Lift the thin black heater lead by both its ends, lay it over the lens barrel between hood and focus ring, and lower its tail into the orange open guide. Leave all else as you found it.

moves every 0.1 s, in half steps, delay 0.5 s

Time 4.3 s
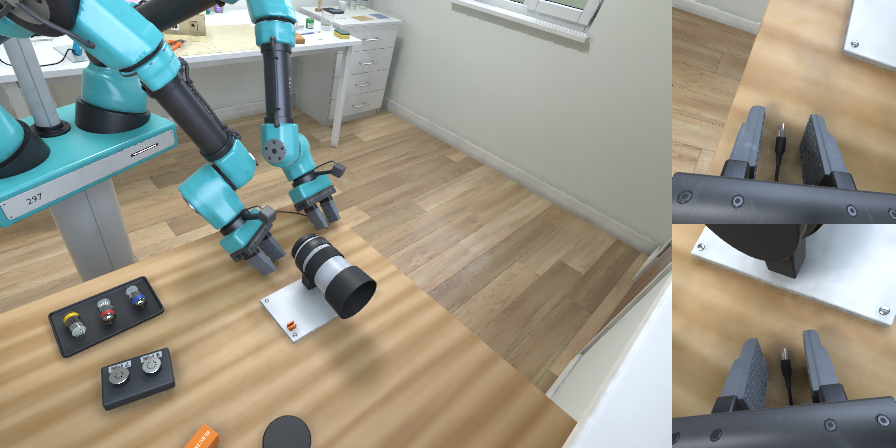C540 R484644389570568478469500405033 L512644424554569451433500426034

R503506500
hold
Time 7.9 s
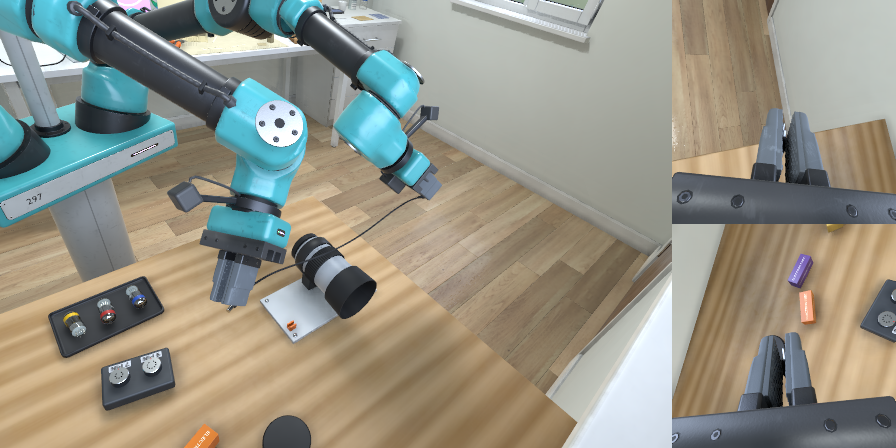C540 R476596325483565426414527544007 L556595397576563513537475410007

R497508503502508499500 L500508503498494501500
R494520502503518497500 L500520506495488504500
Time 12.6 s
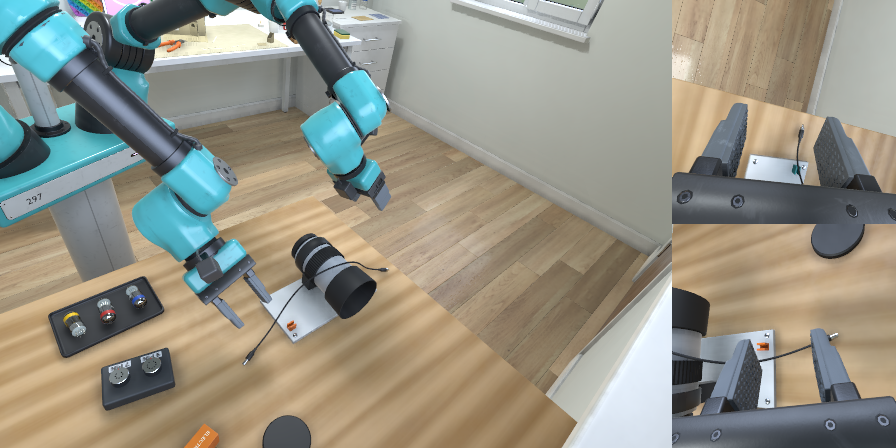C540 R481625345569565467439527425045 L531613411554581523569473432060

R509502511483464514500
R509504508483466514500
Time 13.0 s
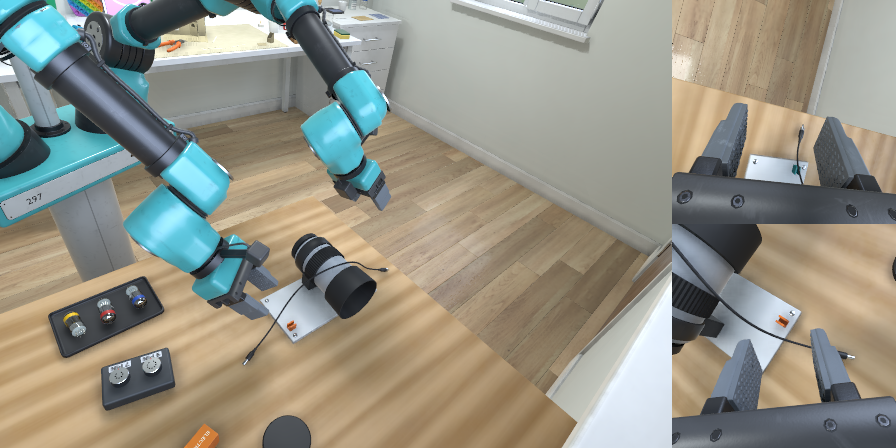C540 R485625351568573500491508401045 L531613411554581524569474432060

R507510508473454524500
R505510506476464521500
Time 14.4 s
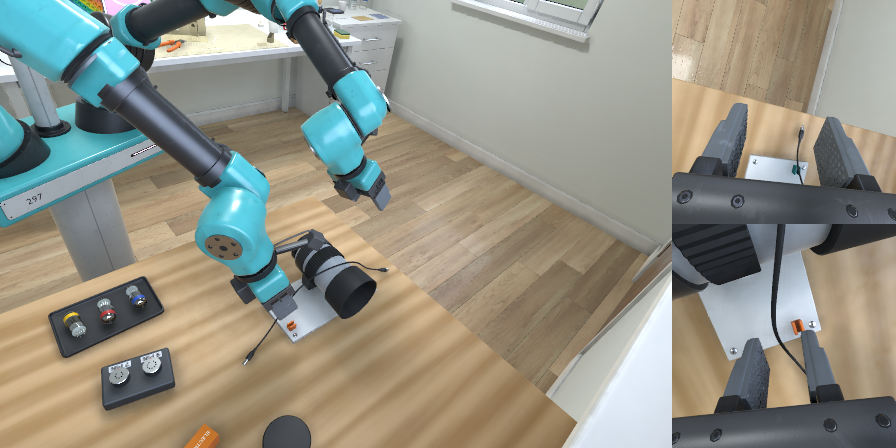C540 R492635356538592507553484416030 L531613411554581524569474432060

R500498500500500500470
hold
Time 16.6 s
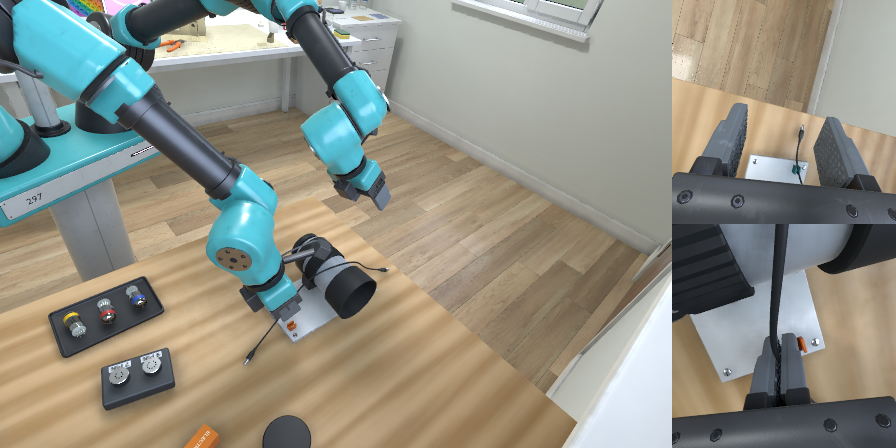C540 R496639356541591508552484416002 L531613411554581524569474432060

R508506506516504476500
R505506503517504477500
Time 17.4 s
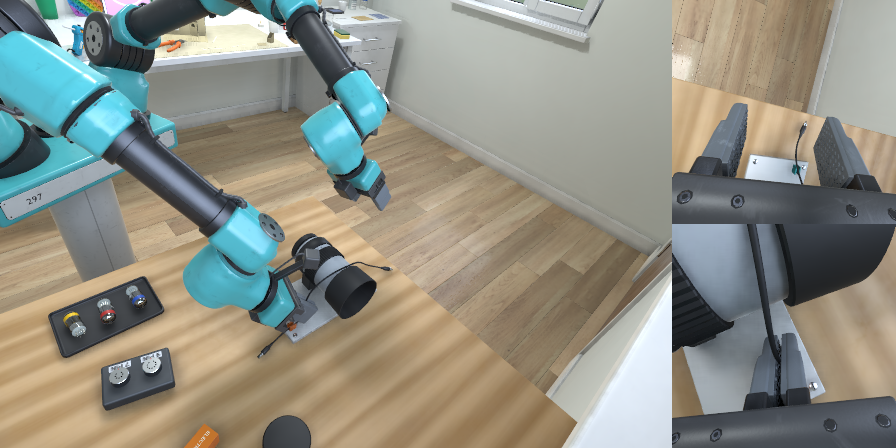C540 R504640357572566522539489409002 L531613411554581523569474432060

R500500500
hold
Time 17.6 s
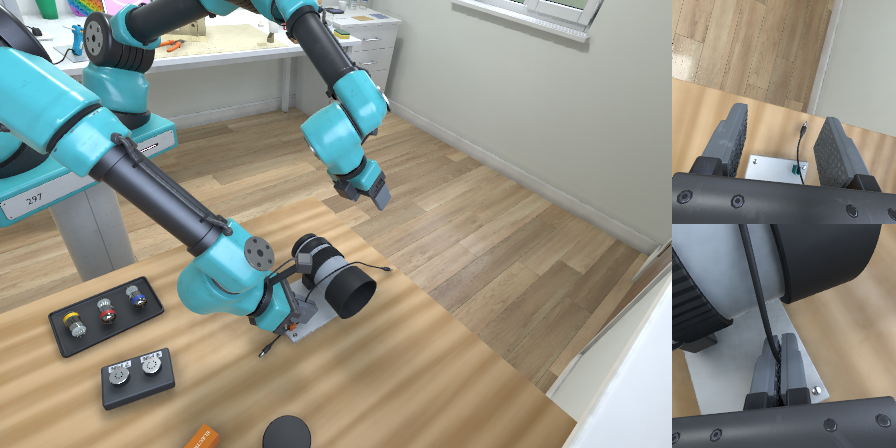C540 R504640358577559524536491407002 L531613411554581523569474432060

R500500500500500500522
hold
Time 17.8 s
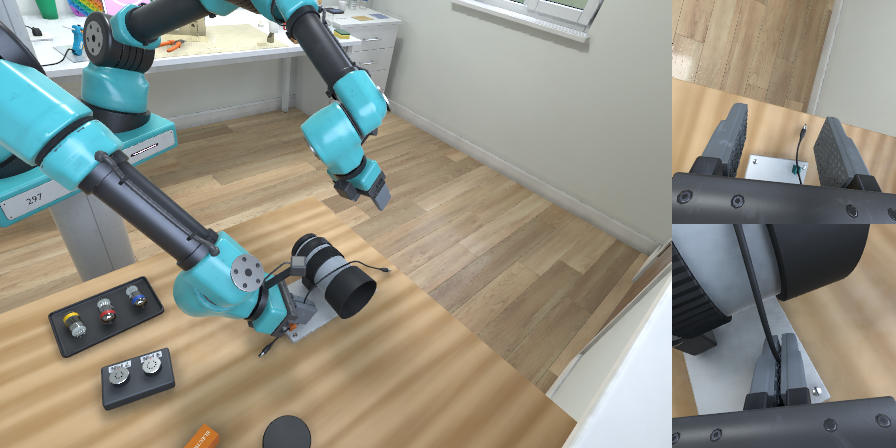C540 R504640357580555524534491407002 L531613411554581524569474432060

hold
hold
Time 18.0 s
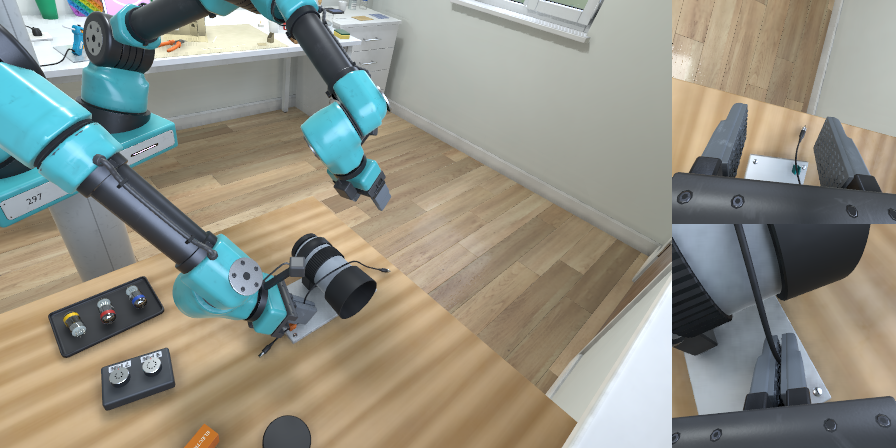C540 R504641357580555525535491407002 L531613411554581524569474432060

hold
hold
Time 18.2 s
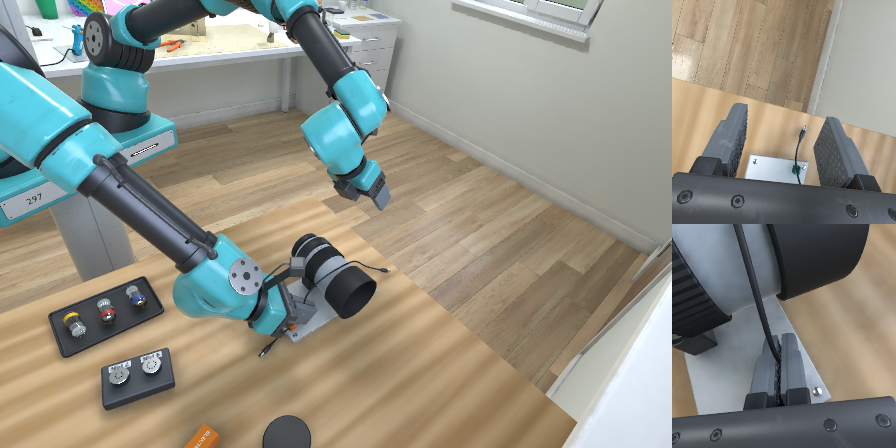C540 R504641357580555525535492407002 L531613411554581524569474432060

hold
hold
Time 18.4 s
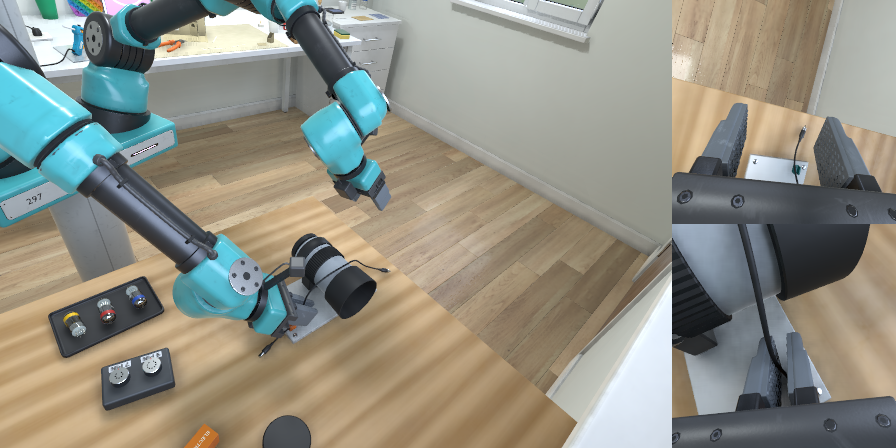C540 R504641357580555525535491407014 L531613411554581524569474432060

hold
hold
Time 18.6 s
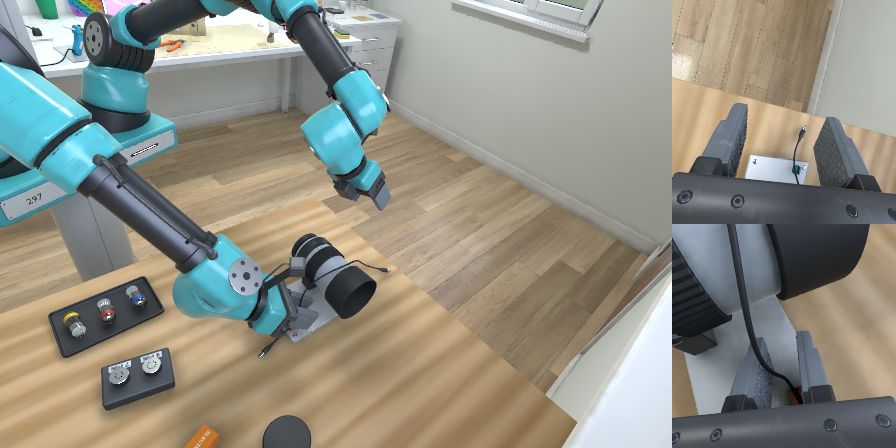C540 R504641357580555525535492407024 L531613411554581524569474432060

hold
R490488498500500500522
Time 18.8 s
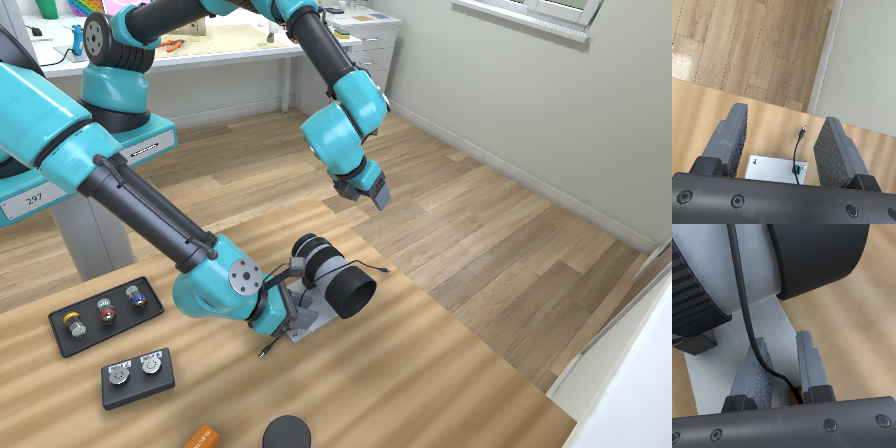C540 R504641357580555525535492407024 L531613411554581524569474432060

R477476498
R463462503497498500500
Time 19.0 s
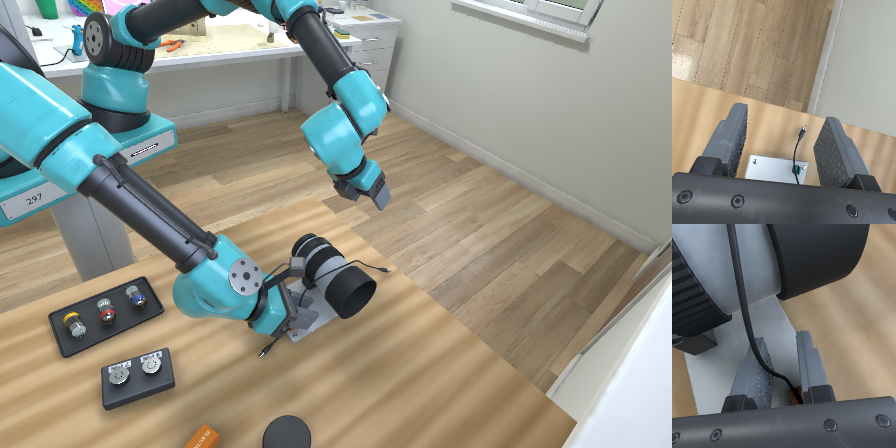C540 R504641357580555525535492407024 L531613411554581524569474432060

R453456510496496498500
R441450520492494497500
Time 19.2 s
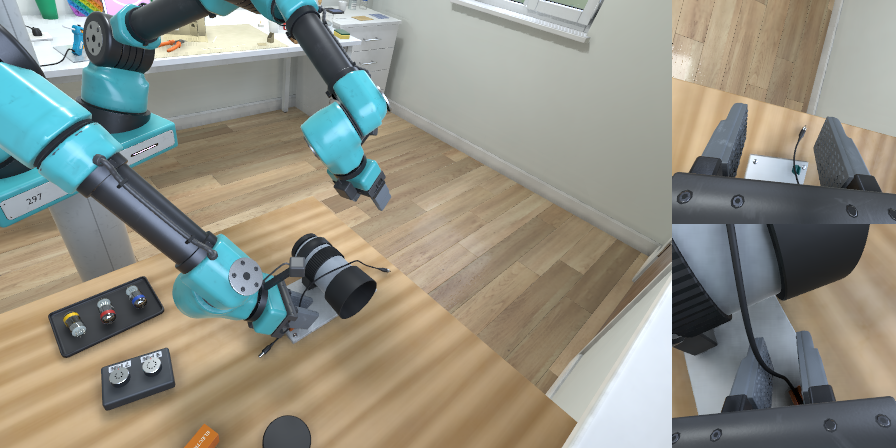C540 R504641357580555525535492407024 L531613411554581524569474432060

R434454531489492496500
R431458542489490496500
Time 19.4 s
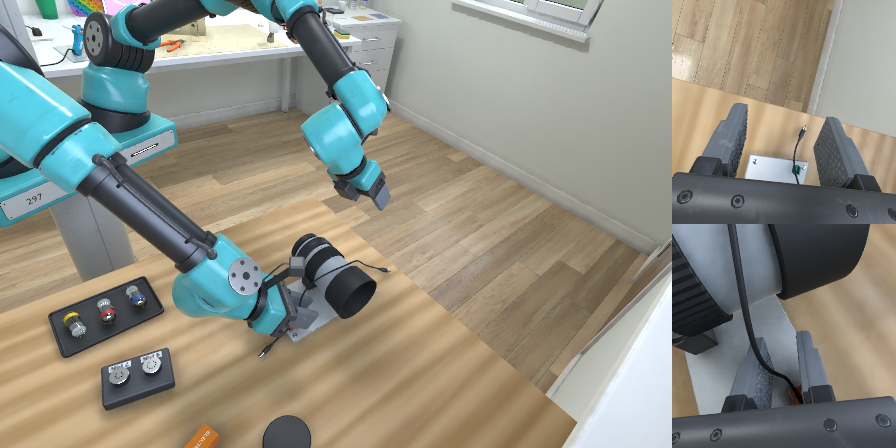C540 R503640357580555525535492407027 L531613411554581524569474432060

R431462549487490498500
R433466554486490496500
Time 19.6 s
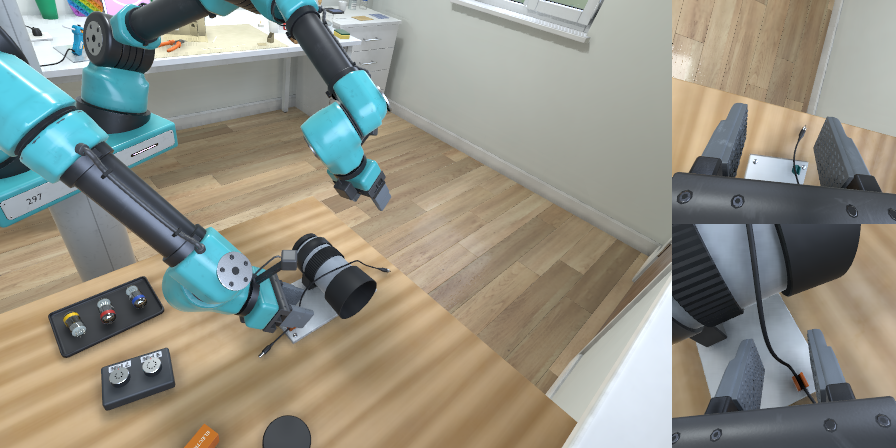C540 R499636358580555525535491407045 L531613411554581524569474432060

R435470554486488496500
R446478547489490496500
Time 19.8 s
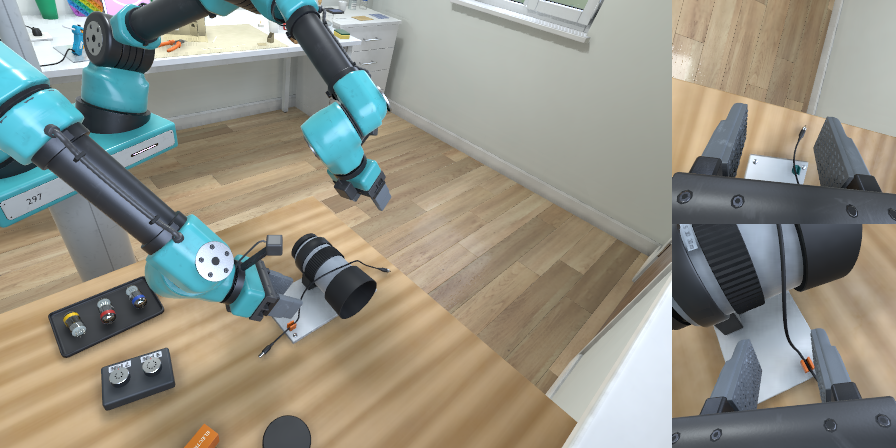C540 R493631359580554525537488408046 L531613411554581524569474432060

R459484538492492497500
R477492523495496497500
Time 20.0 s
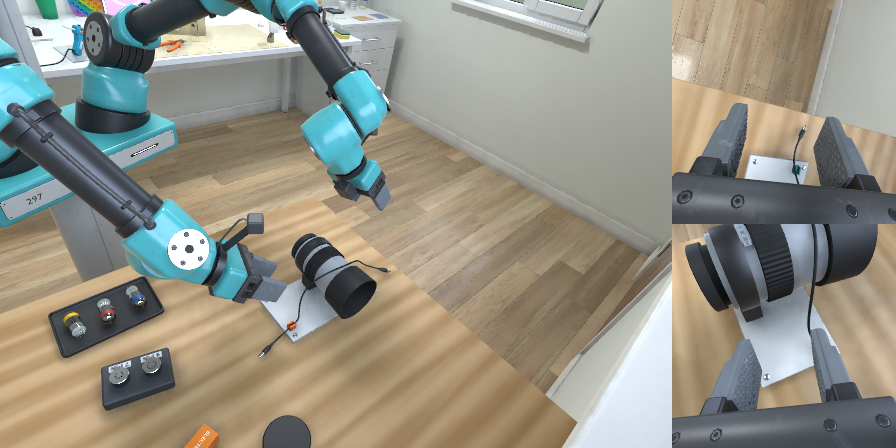C540 R486626364580554525539483410046 L531613411554581524569474432060

hold
R501500502500498500500
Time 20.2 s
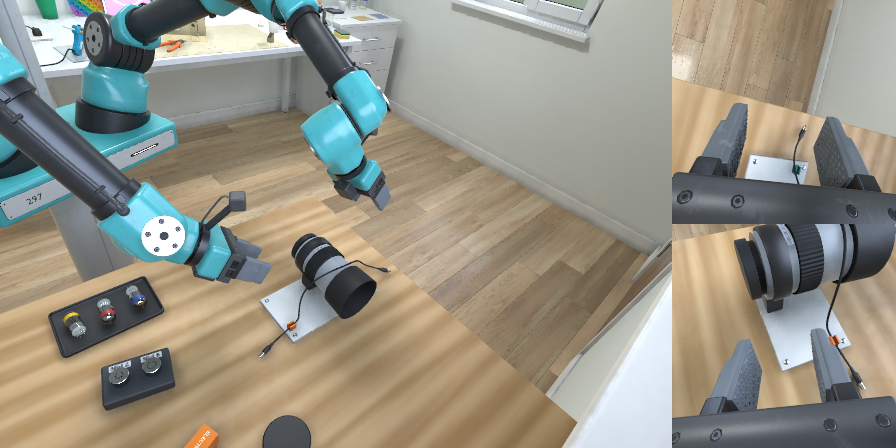C540 R478622369580555524542477412046 L531613411554581524569474432060

R500500500
hold
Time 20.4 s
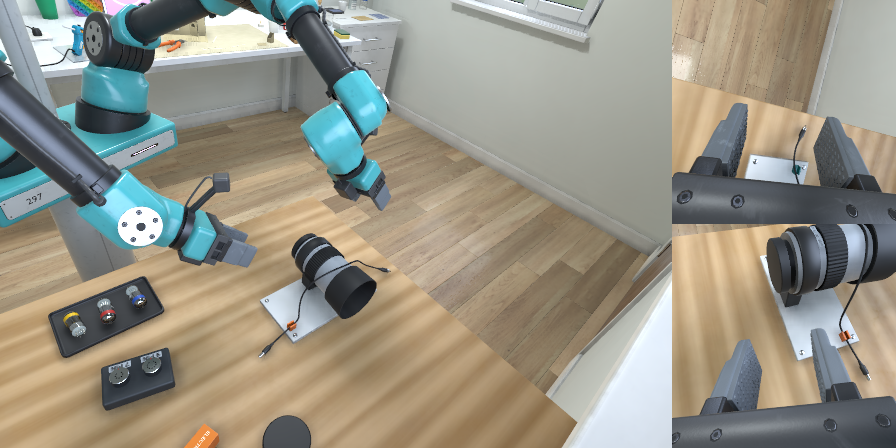C540 R472619374580555525545473415046 L531613411554581524569474432060

hold
hold
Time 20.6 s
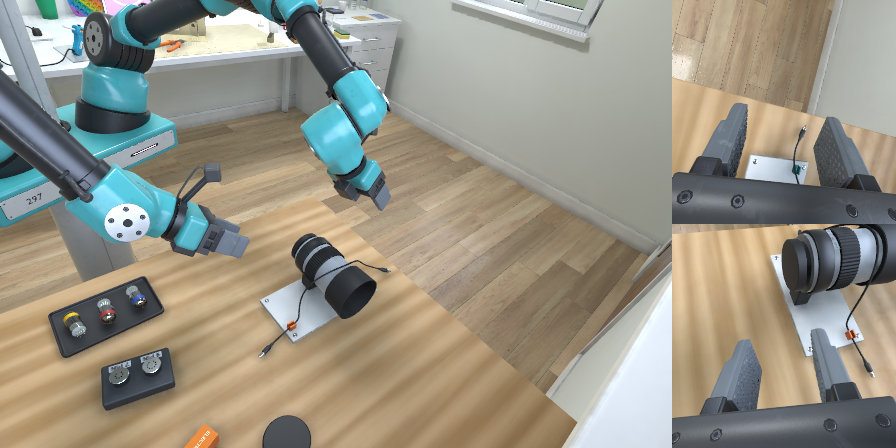C540 R469618377580555524546470416046 L531613411554581524569474432060

hold
hold
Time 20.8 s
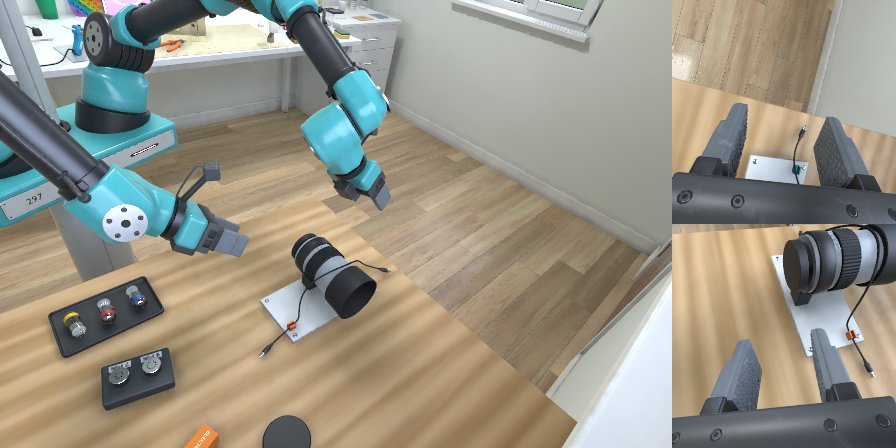C540 R469618377580554525546470417046 L531613411554581524569474432060

hold
hold
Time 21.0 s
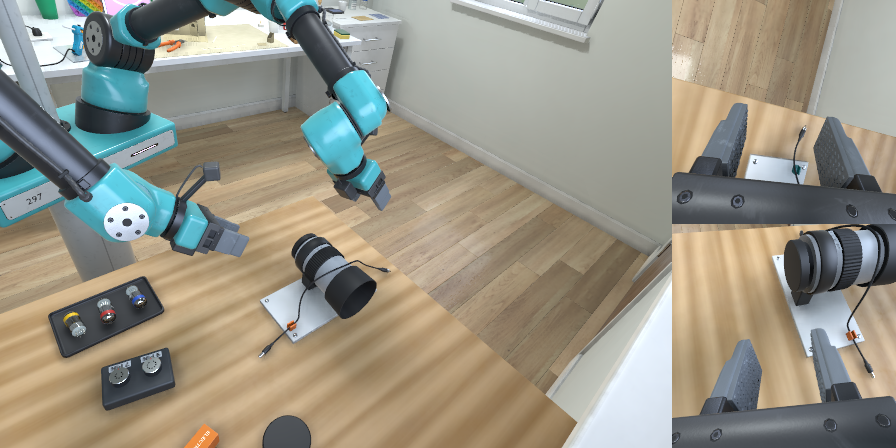C540 R469618377580555525546470417046 L531613411554581524569474432060

hold
hold
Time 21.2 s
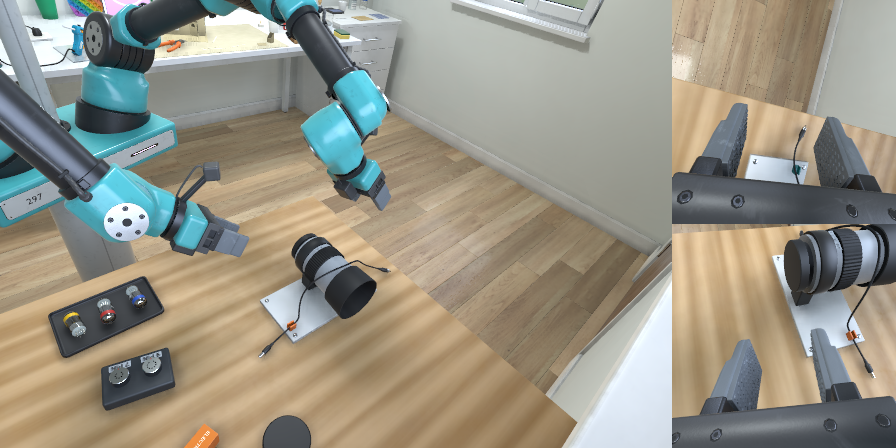C540 R469618377580555525546470417046 L531613411554581524569474432060

hold
hold
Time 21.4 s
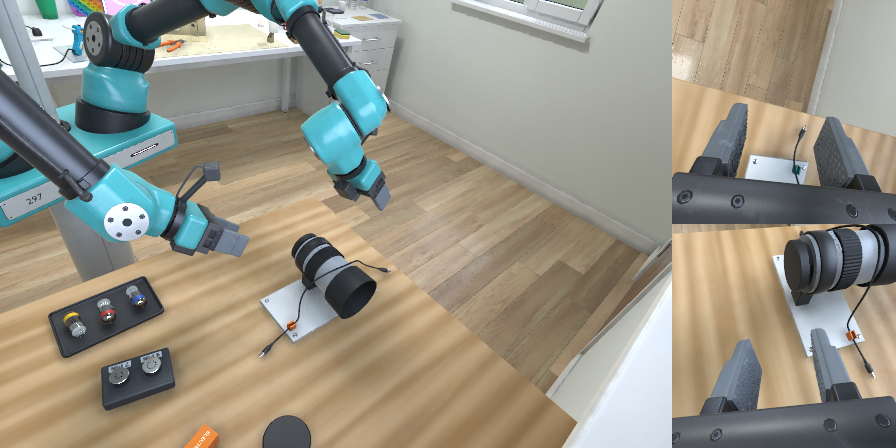C540 R469618377580554525546470417046 L531613411554581524569474432060

hold
hold
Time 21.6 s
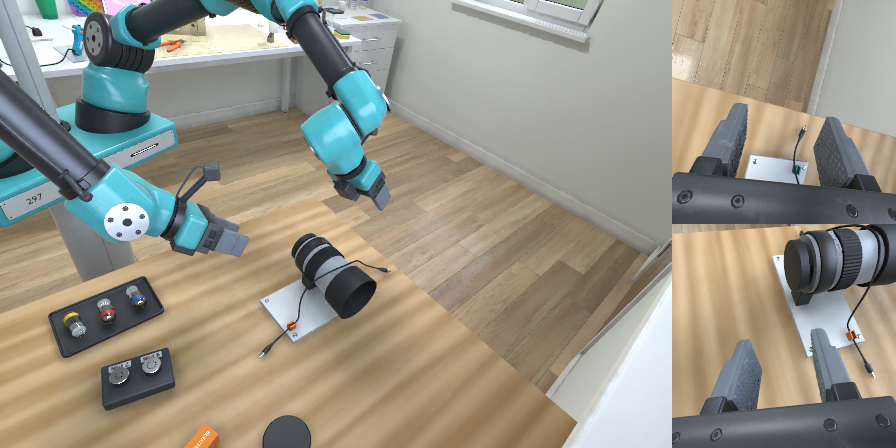C540 R469618377580555525546470417046 L531613411554581524569474432060

done
